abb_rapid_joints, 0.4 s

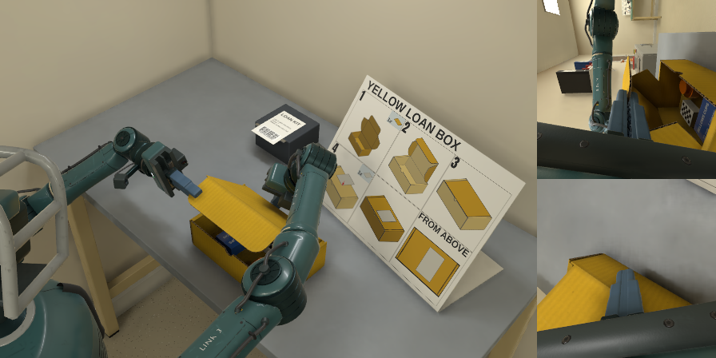R joints 101 2 -105 35 -46 74 -3, 620 31 66, 0 50 -86, 53 -73 -42, 0. L joints 43 41 -26 102 130 -64 -159, 457 92 170, -1 -100 -1, 25 0 -97, 2. Torso joints 252. Base. Camera -74 -626 1006, 53 52 -67, 70 -71 0
T_ROB_R: MoveAbsJ [100.7,1.6,-105.4,35.5,-45.7,74.2,-3.3], vmax, fine, tool0;
T_ROB_R: g_MoveTo 0.0;
T_ROB_L: MoveAbsJ [43.5,40.8,-25.8,101.8,130.2,-63.7,-159.2], vmax, fine, tool0;
T_ROB_L: g_MoveTo 1.9;
Set_torso [251.8];
Set_base [0.0,0.0,0.0];

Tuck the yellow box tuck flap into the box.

T_ROB_R: MoveAbsJ [100.7,1.6,-105.4,35.5,-45.6,74.2,-3.3], vmax, fine, tool0;
T_ROB_R: g_MoveTo 0.2;
T_ROB_L: MoveAbsJ [45.6,42.2,-27.6,102.1,132.0,-62.4,-146.1], vmax, fine, tool0;
T_ROB_L: g_MoveTo 0.0;
Set_base [0.2,0.1,0.0];
